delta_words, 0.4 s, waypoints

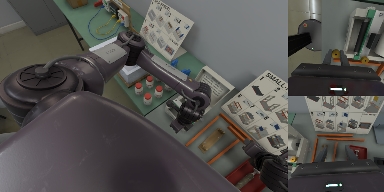R 455 569 77, 46 76 45, 70 0 -72, 59. L 172 658 188, 0 100 0, 79 0 62, 26. Base. Camera 766, 0 87 49, 100 0 0

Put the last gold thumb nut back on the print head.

R right 0 L right 10 up 20 away 70 ccw 48 close 26 B500500500
